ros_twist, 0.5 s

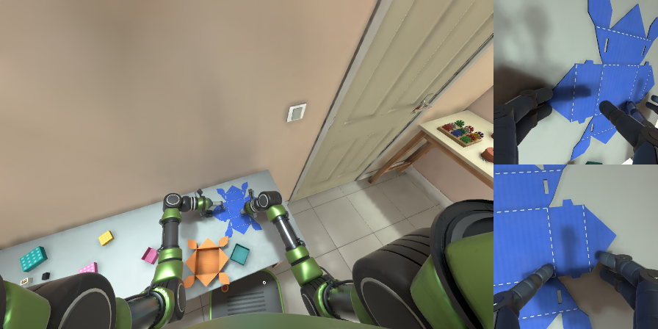R 451 -80 23, 28 -7 -96, 12 -99 11, 59, tips 0 -38 146, 12 38 146, -12 38 146. L 463 110 32, 6 -45 -89, 12 -88 45, 59, tips 0 39 145, 12 -38 147, -12 -38 146. Base. Camera 102 -8 903, 59 -6 -81, -11 -99 0

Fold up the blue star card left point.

right_twist: {linear: {x: 0.000, y: 0.000, z: -0.001}, angular: {x: 0.00, y: 0.00, z: 0.00}}
right_gripper: {position: 0.070}
right_thumb: {thumb_x: 0.000, thumb_y: 0.000, thumb_z: 0.000}
right_index: {index_x: 0.000, index_y: 0.000, index_z: 0.000}
right_middle: {middle_x: 0.000, middle_y: 0.000, middle_z: 0.000}
left_twist: {linear: {x: 0.003, y: -0.017, z: 0.033}, angular: {x: 0.10, y: 0.01, z: 0.00}}
left_gripper: {position: 0.049}
left_thumb: {thumb_x: 0.000, thumb_y: 0.000, thumb_z: 0.000}
left_index: {index_x: 0.000, index_y: 0.001, index_z: -0.002}
left_middle: {middle_x: 0.000, middle_y: 0.002, middle_z: 0.000}
cmd_vel: {linear: {x: 0.000, y: 0.000}, angular: {z: 0.000}}
